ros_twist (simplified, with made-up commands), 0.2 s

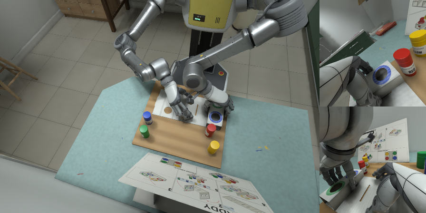R 652 37 806, -5 75 -66, 98 14 9, 104, tips 9 -10 133, 25 112 135, 7 113 135, -11 114 132. L 649 159 805, 0 12 -99, 2 -99 -12, 62, tips 12 -9 134, 25 -87 136, 7 -87 135, -11 -87 131. Base. Camera 1075 78 1524, -45 -22 -86, -32 95 -7

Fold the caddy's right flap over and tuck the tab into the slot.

right_twist: {linear: {x: 0.000, y: 0.000, z: 0.000}, angular: {x: 0.00, y: 0.00, z: 0.00}}
right_gripper: {position: 0.102}
right_thumb: {thumb_x: 0.000, thumb_y: 0.000, thumb_z: 0.000}
right_index: {index_x: 0.000, index_y: 0.000, index_z: 0.000}
right_middle: {middle_x: 0.000, middle_y: 0.000, middle_z: 0.000}
right_ring: {ring_x: 0.000, ring_y: 0.000, ring_z: 0.000}
left_twist: {linear: {x: 0.000, y: 0.003, z: 0.002}, angular: {x: 0.00, y: 0.00, z: 0.00}}
left_gripper: {position: 0.049}
left_thumb: {thumb_x: -0.001, thumb_y: 0.007, thumb_z: 0.000}
left_index: {index_x: 0.000, index_y: -0.012, index_z: 0.000}
left_middle: {middle_x: 0.000, middle_y: -0.014, middle_z: 0.001}
left_ring: {ring_x: 0.000, ring_y: -0.014, ring_z: 0.000}
cmd_vel: {linear: {x: 0.000, y: 0.000}, angular: {z: 0.00}}
